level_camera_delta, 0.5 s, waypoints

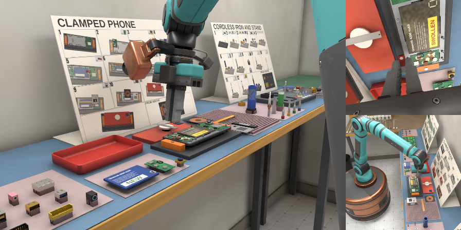R 0 183 726, -11 98 -14, 76 -1 -65, 9. Camera 248, 0 24 97, 100 1 0

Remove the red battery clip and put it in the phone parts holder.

R420545483507500495491
